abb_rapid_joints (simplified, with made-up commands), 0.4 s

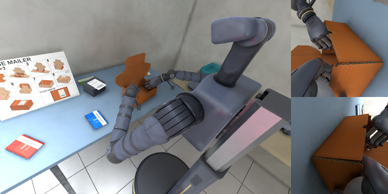R joints 41 50 -60 106 66 -35 -68, 554 -136 31, 69 5 -72, -11 99 -4, 7, tips 13 36 123, 21 57 124, 5 58 124, -12 57 121, -27 57 109. L joints 20 27 -36 117 31 -59 -48, 526 65 60, 68 6 -73, -14 99 -5, 22, tips 13 -31 122, 20 -65 124, 4 -69 124, -12 -70 122, -28 -72 110. Torso joints 669. Base. Camera -70 521 703, 52 -55 -65, -62 -77 15
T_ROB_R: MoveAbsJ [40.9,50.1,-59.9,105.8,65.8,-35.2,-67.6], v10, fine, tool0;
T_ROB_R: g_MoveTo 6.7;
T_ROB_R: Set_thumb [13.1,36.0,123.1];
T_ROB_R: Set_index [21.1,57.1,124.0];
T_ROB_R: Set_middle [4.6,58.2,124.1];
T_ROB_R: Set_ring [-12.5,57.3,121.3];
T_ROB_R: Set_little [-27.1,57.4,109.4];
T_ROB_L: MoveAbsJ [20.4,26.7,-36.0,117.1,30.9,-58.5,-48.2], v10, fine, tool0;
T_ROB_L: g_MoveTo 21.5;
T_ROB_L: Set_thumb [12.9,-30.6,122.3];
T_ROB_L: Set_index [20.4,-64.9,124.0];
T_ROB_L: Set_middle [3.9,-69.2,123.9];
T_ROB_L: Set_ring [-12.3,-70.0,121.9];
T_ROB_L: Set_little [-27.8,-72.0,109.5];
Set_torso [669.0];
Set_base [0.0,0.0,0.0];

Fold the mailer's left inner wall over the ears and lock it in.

T_ROB_R: MoveAbsJ [39.9,50.1,-60.6,104.0,67.6,-32.1,-71.7], v30, fine, tool0;
T_ROB_R: g_MoveTo 0.0;
T_ROB_R: Set_thumb [15.8,44.0,120.8];
T_ROB_R: Set_index [20.9,54.9,123.2];
T_ROB_R: Set_middle [4.2,57.5,123.8];
T_ROB_R: Set_ring [-12.4,56.8,121.1];
T_ROB_R: Set_little [-27.2,57.3,109.4];
T_ROB_L: MoveAbsJ [21.0,26.0,-39.2,115.8,24.7,-60.0,-49.3], v40, fine, tool0;
T_ROB_L: g_MoveTo 0.0;
T_ROB_L: Set_thumb [18.9,-53.3,114.7];
T_ROB_L: Set_index [20.1,-55.1,121.8];
T_ROB_L: Set_middle [3.9,-61.6,122.6];
T_ROB_L: Set_ring [-12.3,-63.6,121.9];
T_ROB_L: Set_little [-27.8,-65.5,109.5];
Set_torso [667.8];
